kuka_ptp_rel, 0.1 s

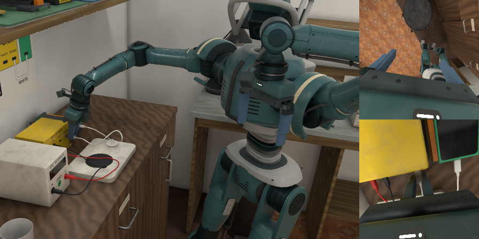R joints 81 64 -92 90 71 -76 76, 515 -427 53, 18 -19 -96, -73 -68 -1, 16. L joints -4 128 34 117 -44 93 -138, 311 277 350, 0 0 -100, 0 -100 0, 110. Torso joints 478. Base. Camera 887 788 713, -52 -74 -43, -83 55 6

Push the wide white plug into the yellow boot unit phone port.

R: PTP_REL {A1 0.00, A2 -0.23, A3 0.10, A4 -0.86, A5 0.18, A6 0.11, A7 -0.66}
R: GRIP(0.1)
